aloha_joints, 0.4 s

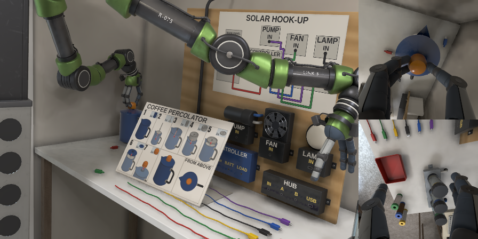R joints 42 58 32 -29 -117 -51, 540 -688 1059, 0 3 -100, 100 4 0, 126, tips 0 -75 146, 12 74 147, -12 74 147. L joints 28 20 88 10 -69 167, 612 457 1012, 0 0 -100, 97 26 0, 30, tips 0 24 145, 12 -23 146, -12 -23 146. Torso joints 761. Base. Camera -375 -1247 1382, 59 78 -22, 81 -59 7
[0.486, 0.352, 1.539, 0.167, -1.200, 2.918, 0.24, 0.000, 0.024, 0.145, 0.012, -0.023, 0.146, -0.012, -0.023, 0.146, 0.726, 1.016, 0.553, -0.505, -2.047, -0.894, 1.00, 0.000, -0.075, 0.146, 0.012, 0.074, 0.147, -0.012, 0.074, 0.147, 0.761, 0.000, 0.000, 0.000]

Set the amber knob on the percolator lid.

[0.567, 0.441, 1.394, 0.621, -1.470, 2.119, 0.11, 0.000, 0.004, 0.138, 0.012, -0.006, 0.140, -0.012, -0.006, 0.140, 0.724, 1.016, 0.554, -0.505, -2.050, -0.893, 1.00, 0.000, -0.075, 0.146, 0.012, 0.074, 0.147, -0.012, 0.074, 0.147, 0.761, 0.000, 0.000, 0.000]
